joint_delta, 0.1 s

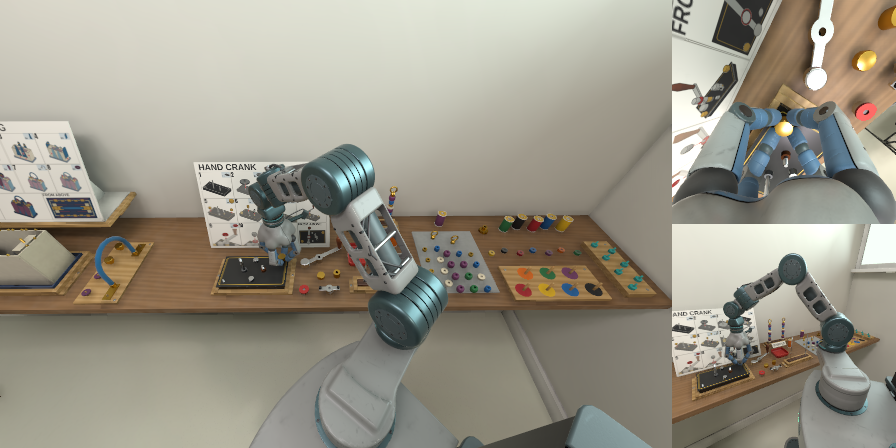R joints 79 -83 35 95 0 50 -122, 512 -135 55, 0 0 -100, -58 81 0, 19, tips 0 -18 157, 18 0 156, 0 20 157, -19 0 156. Torso joints 566. Base. Head -43 45. Camera -1 107 741, 52 -48 -71, -68 -73 0

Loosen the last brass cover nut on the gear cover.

R500499499500500500503502t500498500i502500500m500502500r498500500 B500500500
